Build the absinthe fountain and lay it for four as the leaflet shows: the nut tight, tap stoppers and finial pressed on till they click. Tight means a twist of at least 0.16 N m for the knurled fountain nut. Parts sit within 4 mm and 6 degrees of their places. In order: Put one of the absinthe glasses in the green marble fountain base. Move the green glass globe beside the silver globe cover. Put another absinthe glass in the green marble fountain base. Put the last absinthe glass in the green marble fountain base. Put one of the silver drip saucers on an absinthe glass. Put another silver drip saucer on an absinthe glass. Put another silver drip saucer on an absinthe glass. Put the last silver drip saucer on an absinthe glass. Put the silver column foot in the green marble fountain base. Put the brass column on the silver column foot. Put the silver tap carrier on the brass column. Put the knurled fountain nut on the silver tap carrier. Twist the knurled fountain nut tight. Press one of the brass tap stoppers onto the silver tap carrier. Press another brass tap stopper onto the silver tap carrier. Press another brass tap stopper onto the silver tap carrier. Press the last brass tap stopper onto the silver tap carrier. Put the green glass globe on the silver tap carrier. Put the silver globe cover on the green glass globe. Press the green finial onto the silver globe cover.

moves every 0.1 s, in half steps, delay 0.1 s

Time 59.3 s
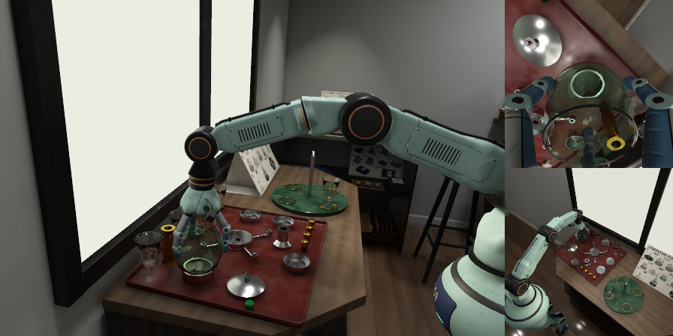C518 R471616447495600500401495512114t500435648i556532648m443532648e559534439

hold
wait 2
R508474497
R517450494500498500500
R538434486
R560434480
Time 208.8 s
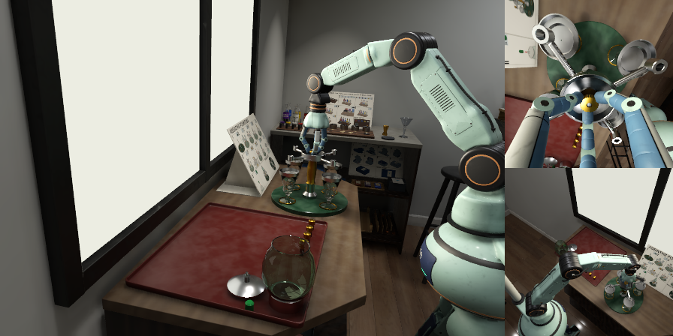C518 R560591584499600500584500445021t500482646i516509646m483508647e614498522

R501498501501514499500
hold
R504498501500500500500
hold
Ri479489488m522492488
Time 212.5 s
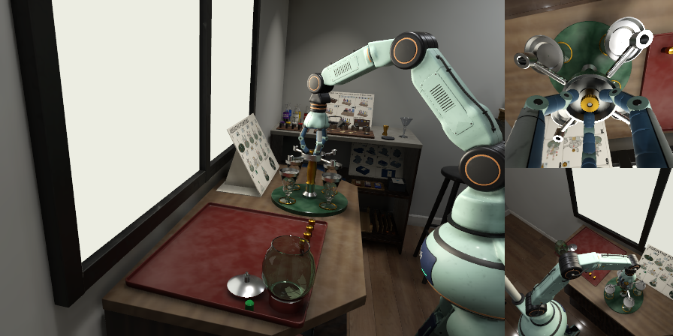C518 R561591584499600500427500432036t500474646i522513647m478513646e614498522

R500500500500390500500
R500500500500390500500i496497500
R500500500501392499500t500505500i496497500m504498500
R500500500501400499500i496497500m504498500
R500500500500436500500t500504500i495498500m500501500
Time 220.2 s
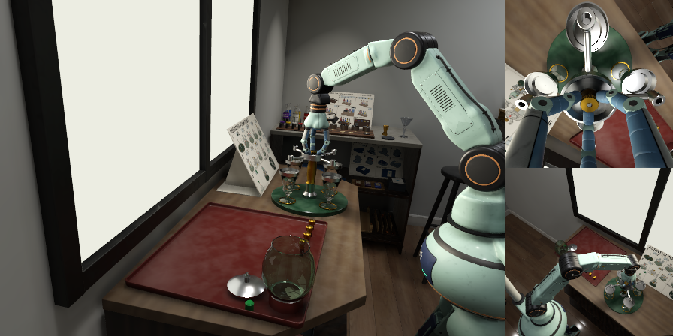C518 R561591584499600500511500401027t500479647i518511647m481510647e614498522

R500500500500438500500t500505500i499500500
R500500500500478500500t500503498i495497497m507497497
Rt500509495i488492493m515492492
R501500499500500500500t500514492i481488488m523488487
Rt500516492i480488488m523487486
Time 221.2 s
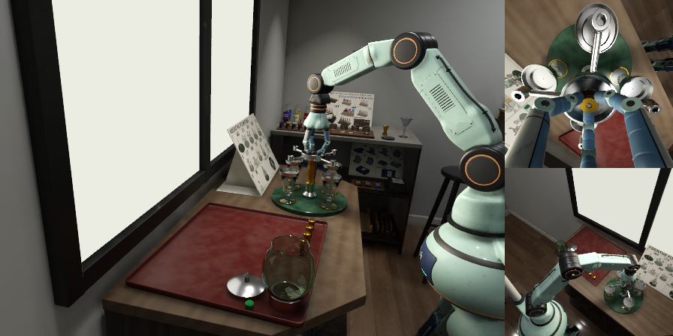C518 R561591584499600500505500400020t500483646i516508646m483510647e614498522

R500498500500610500500
R499498501500610500500
R499498501500610500500
R499498501500612500500i479492489m521485487
R499498501500612500500
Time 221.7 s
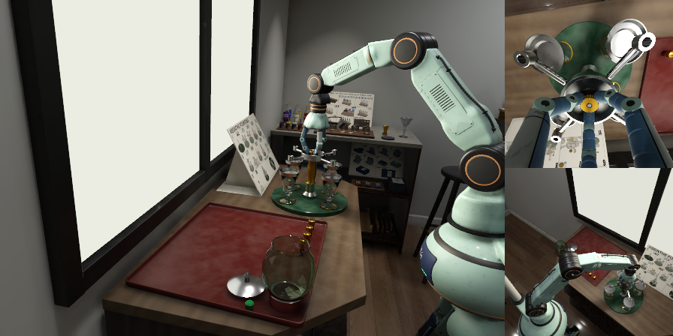C518 R561591584500600500423500436020t500483646i517508646m484510647e614498522

R499498501501608501500
R500498503501610501500
R500498503500612500500
R499498504499610501500i478493488m520485487
R500498503501610501500
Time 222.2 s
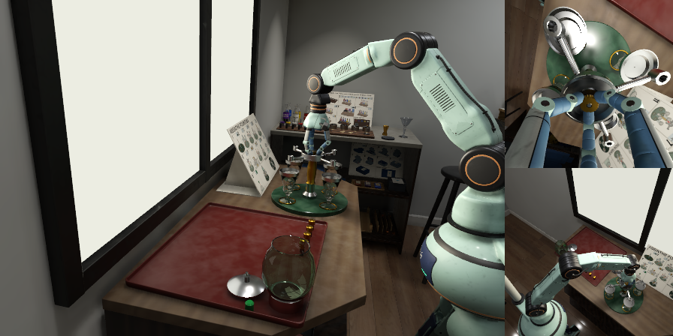C518 R561591583500600500410500544020t500483646i516508646m483509647e614498522

R502498504500610500500
R502498504500610500500
R502498504500612500500
R502498504501610501500
R503498503501612501500
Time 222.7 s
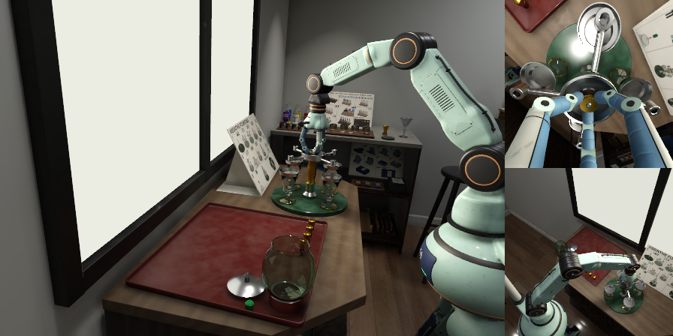C518 R560591583500600500482500598021t500482646i516508646m483508647e614498522

R503498503500610500500i479494489
R503498503500610500500
R503498503500610500500
R504498501500610500500
R504498501500610500500
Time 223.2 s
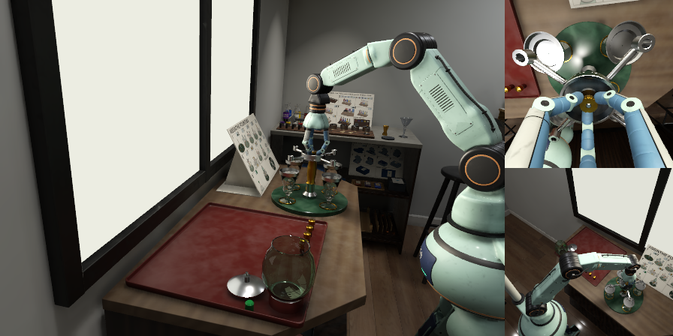C518 R560591584500600500582500557021t500482646i515509646m482507647e614498522

R503498500500610500500
R503498500500610500500
R503498500500610500500i481492490m522488487
R501498499500604500500
R501498499500572500500
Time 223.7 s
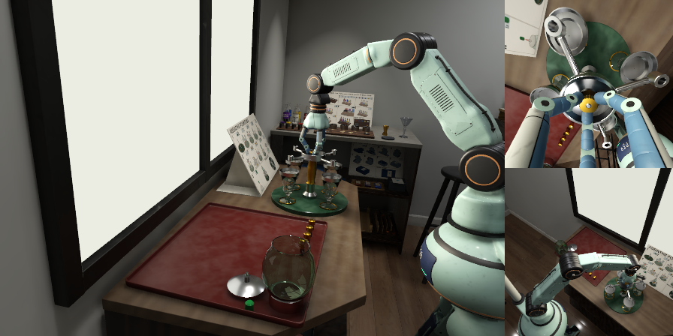C518 R561591584499600500591500459021t500482646i515509646m482508647e614498522

R501498499500536500500
R500498500500514500500
hold
hold
hold
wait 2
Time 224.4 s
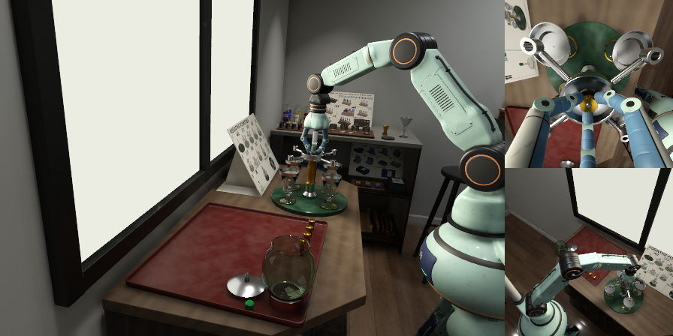C518 R561591584499600500578500437021t500483646i515509646m482508647e614498522

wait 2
R501496499501498499500t500508496i490496495m511493494
R501496499501494499500t500499500i499500500m501500500
R501498499500480500500t500498500i502501500m498501500
R500498500500462500500t500496500i504502500m497502500
R500498500500434500500t500494500i506503500m495504500
R500500500500408500500t500494500m496505499
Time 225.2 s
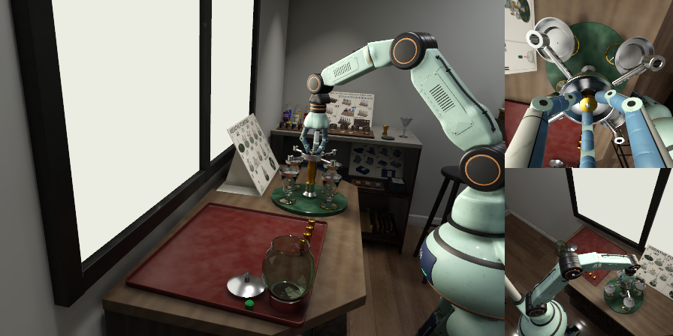C518 R561591584500600500586500450026t500479646i517510646m480509647e614498522

R500500500500398500500t500496500m498503499
R500500500500396500500t500499500m500501499
R500500500500396500500m501500500
R500500500500396500500
R500500500500394500500
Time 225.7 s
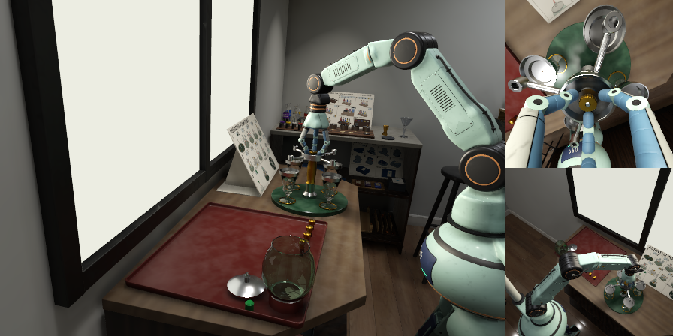C518 R561591584500600500592500538036t500474646i522513647m477513646e614498522

R500500500500394500500
R500500500500396500500
R500500500500396500500
R500500500500396500500
R500500500500396500500
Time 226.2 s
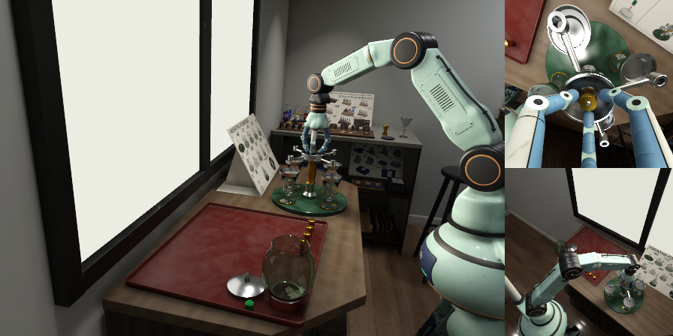C518 R561591584499600500518500598036t500474646i522513647m477513647e614498522

R500500500500394500500
R500500500501394499500
R500500500501394499500
R500500500500396500500
R500500500499396499500
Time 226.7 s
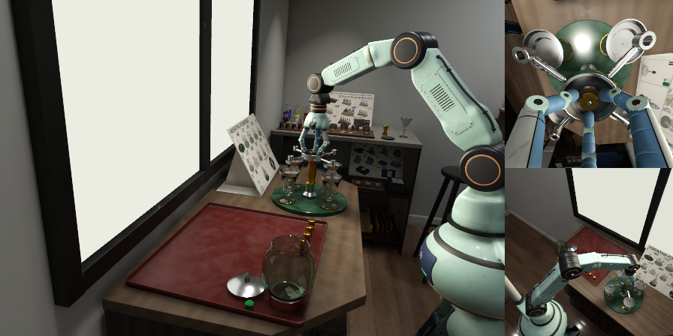C518 R561591584499600501428499569036t500474646i522513647m477513647e614498522

R500500500501394499500t500505500i495497500m504498500
R500500500500394500500
R500500500500396500500t500505500i495497500m504498500
R500500500501396499500t500505500i499499500m504498500
R500500500501402499500t500505500m504498500
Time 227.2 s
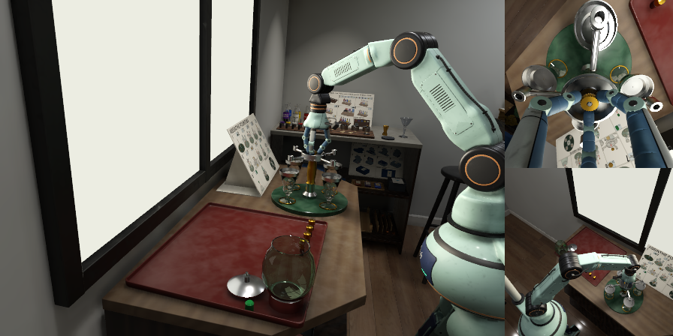C518 R561591584499600500401499488028t500478646i519511647m480511647e614498522

R500500500500440500500t500505500m504497500
R500500500500478500500t500504498i491495496m507496497
Rt500514493i478487488m519490489
Rt500522486i469481477m530484478
Rt500525485i468480476m532483476
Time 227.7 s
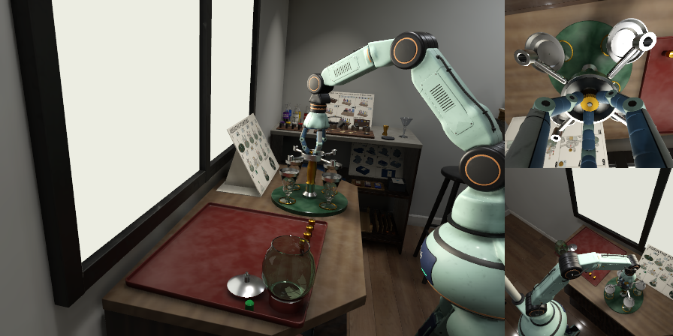C518 R561591584499600500423500436023t500482647i518511647m483509647e614498522

Rt500524485
R500498500500526500500t500519490i476483484m524486484
R500498500500568500500t500516491i478484486m522488486
R500498500500598500500m521487486
R500498500499608501500t500518490i476485484m522486485
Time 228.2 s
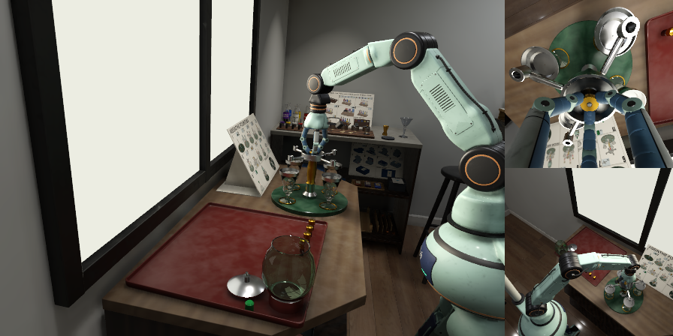C518 R561591584500600500410500456021t500483646i516510646m485510646e614498522

R501498501499610501500t500521488i472484481m525484482
R501498501500612500500t500524486i470483478m527483480
R500498500500612500500i468482477m528482479
R500498500500610500500t500524486
R500498500500598500500i469482477
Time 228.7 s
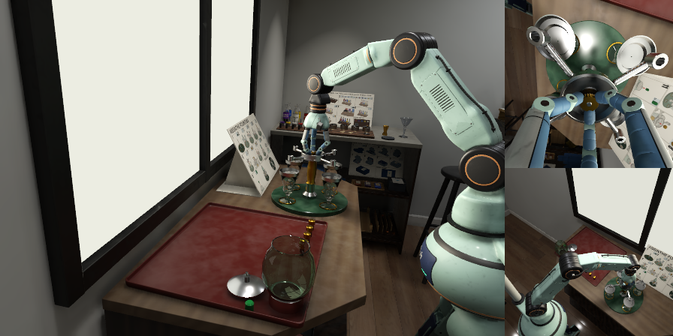C518 R561591584500600500422500563020t500483646i516509646m485510646e614498522

R500498500501574501500
R500498500501560501500
R499498501500554500500
R499498501500552500500t500519489i475485483m522485485
R500498503500552500500t500519490i476486485m521486486
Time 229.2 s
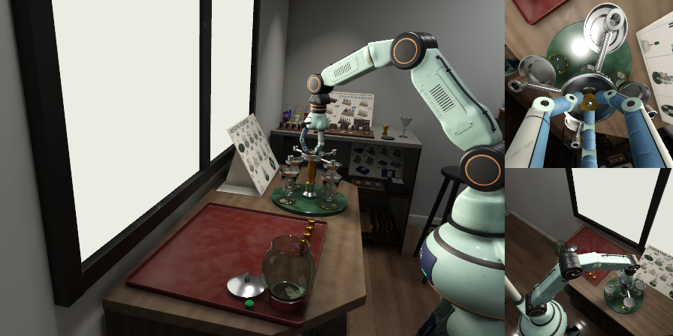C518 R561591584500600500476500597020t500482646i516509646m485509646e614498522

R501498501500552500500t500522488i474484482m524484483
R500498500500552500500t500524486i471483479m527483480
R499498501500552500500t500525485i469483477m528482479
R499498501500552500500m527481479
R499498501501554501500
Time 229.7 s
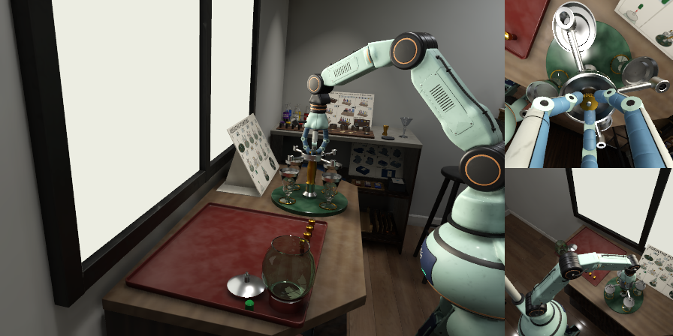C518 R561591584500600500525500597020t500482646i517507646m486510645e614498522

R499498501501554501500
R497498503500546500500i466487477m525480480
R496498504500532500500
R496498504500522500500i464490477m523481481
R497498506500518500500
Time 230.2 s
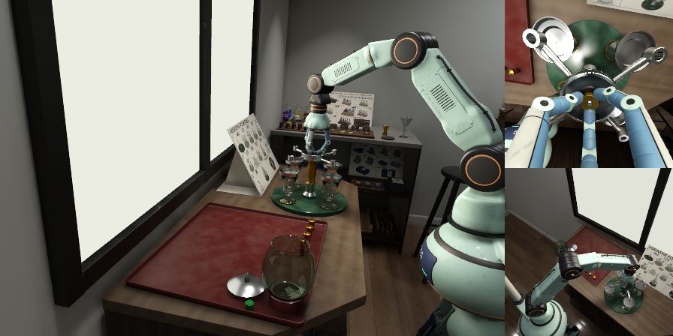C518 R561591583500600500560500580020t500482646i519505646m487509645e614498522

R499502501500496500500
hold
Rt501524486i463490477m523481481
hold
R500500503
Rt501516492i476490487m517487489
Rt500504498i493498498m504497498
Rt500499500i501501500m499501500
Rt500497500i502502500m497502500
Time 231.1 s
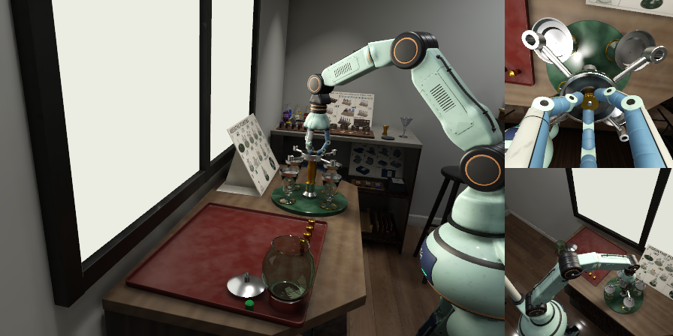C518 R561591583500600500560500580021t500482646i520506647m486507645e614498522

Rt500495500i504504500m495504500
Rt500494500i503506500m494504501
Rt500494500i502505500m494504501
Rt500498501i500503500m497502501
hold
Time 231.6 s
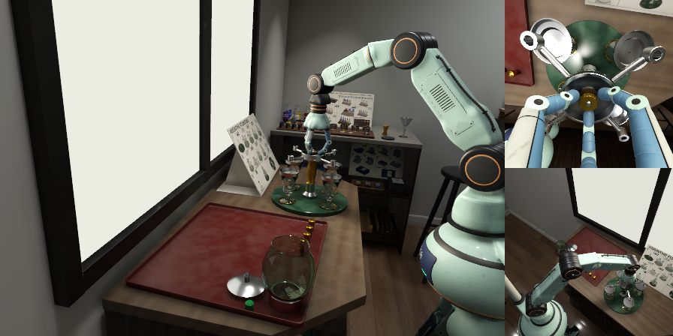C518 R561591584500600500561500580035t500474646i523511647m479512646e614498522

hold
Ri499501500
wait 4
R500502500
hold
hold
R498476487500496500500
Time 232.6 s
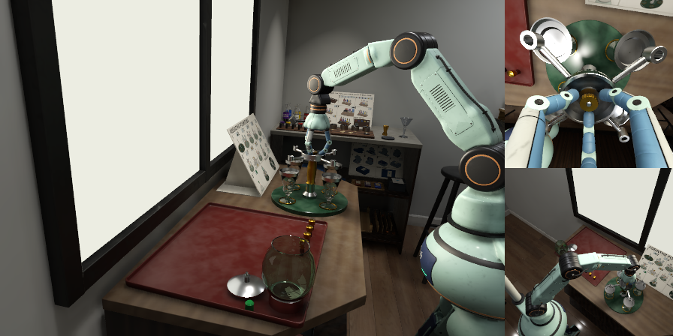C518 R561592583500600500560501580036t500474647i523513647m478513647e614498522

R495454470500490500500
R493458444500480500500
R489480424500470500500
R489498418500464500500
R488512423500462500500
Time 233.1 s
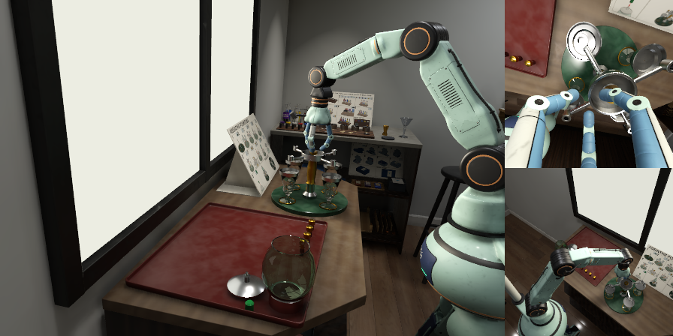C518 R559584570499600500545500589036t500474647i523513647m478513647e617492514

R488520428499462499500
R491524431499464499500
R492528435499464501500
R494532439499462501500
R493534444500462500500
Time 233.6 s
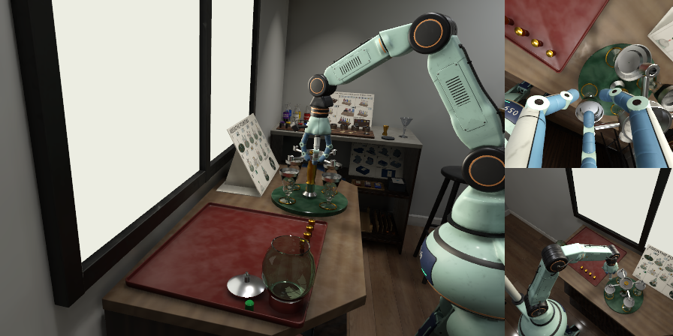C518 R557591551499600500512500599036t500474647i523513647m478513647e618487505

R491536445500464500500
R493540444499464499500
R494540445497464500500t500498500i501500500m498501500
R494544448499464501500
R494548448500462500500
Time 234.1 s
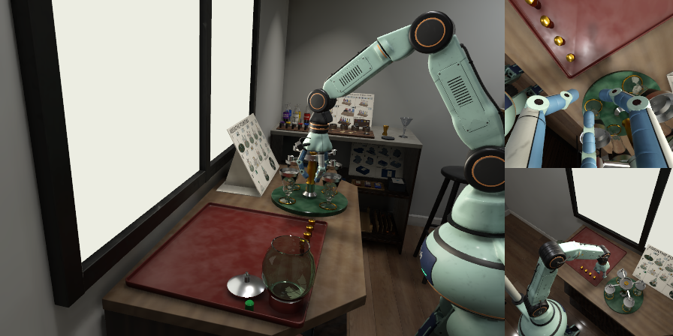C518 R555601536500600500477500597037t500473647i523513647m477513647e615487500

R494552448500462500500
R494556451499464501500
R496562452499466501500
R494564456500468500500
R495560468500476500500
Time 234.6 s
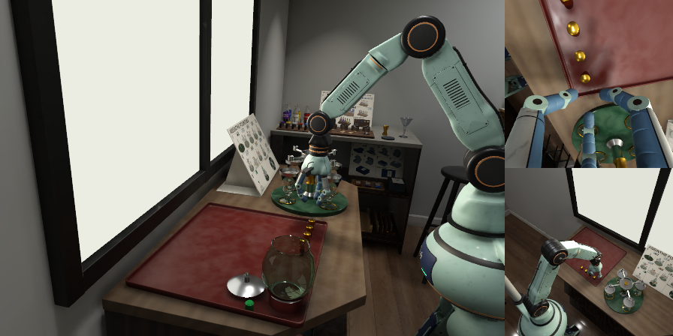C518 R553617522500600500445500584039t500472647i523513647m476514647e609490498

R498548479499486501500
R500530489
R500514497
hold
hold
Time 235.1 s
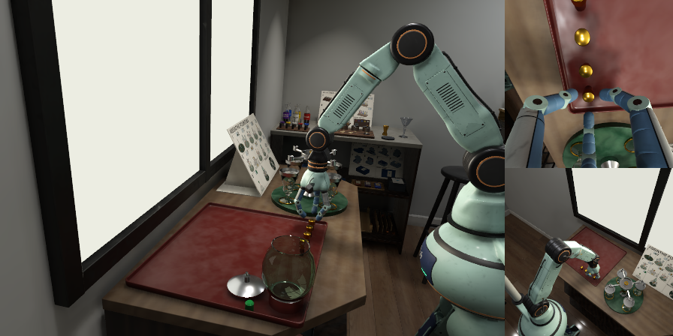C518 R553626518499600499438500578039t500472647i523513647m476514647e602495498

hold
R503514503
R504528507t500506500i495497500m504498500
R504534504
R501530501m504498500
R500518500t500504498i495497498m505497498
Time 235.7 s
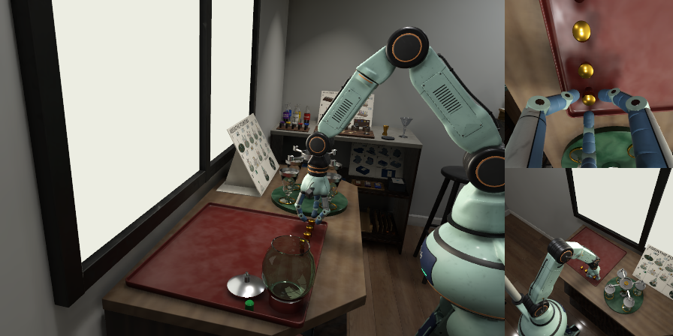C518 R553631519499600499438500579032t500477647i520512647m478513647e600497500

Rt500501500i499500500m502499500
hold
Rt500503501i497498501m503498501
Rt500505500
Rt500506500i495497500m504497500
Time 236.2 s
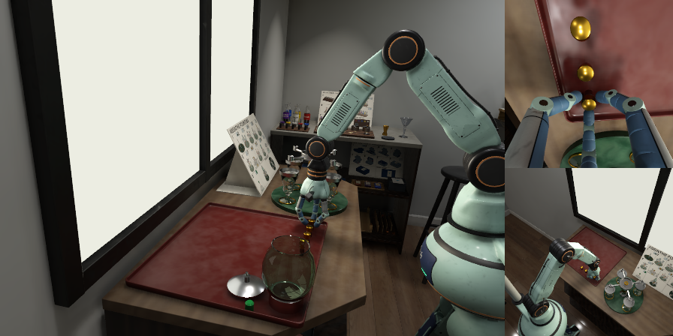C518 R553633519499600499438500579023t500481647i517510647m482510647e599499501

Rt500506500i495497500m505497500
Rt500500499i499499499
R500500500t500512494i484491491m515492492
Rt500522487i473484480m526485481
Rt500520490i476486484m522487485
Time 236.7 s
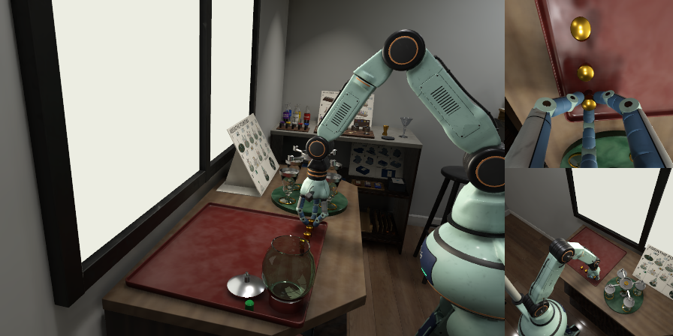C518 R553633519499600499438500579016t500484647i514508647m486508647e599499501

Rt500520489i475486483m523486484
Rt500521488i473485481m523486482
Rm524485482
R500494500
R499470501i472485480
